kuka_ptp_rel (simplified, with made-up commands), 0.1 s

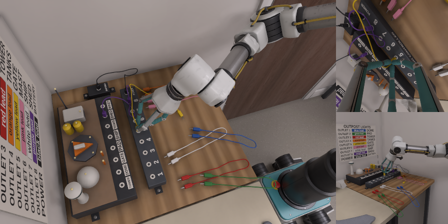R joints 36 44 -45 99 30 -76 -70, 691 -334 78, 51 -10 -86, -26 93 -26, 2, tips 0 -9 199, 5 3 200, -7 4 200. Torso joints 423. Base. Camera 756 39 802, -20 -47 -86, -95 32 5

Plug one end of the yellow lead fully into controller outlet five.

GRIP(0.0)
SET_thumb({thumb_x 0.0, thumb_y -0.3, thumb_z -1.8})
SET_index({index_x -2.5, index_y -2.0, index_z -2.5})
SET_middle({middle_x 1.6, middle_y -1.4, middle_z -1.6})
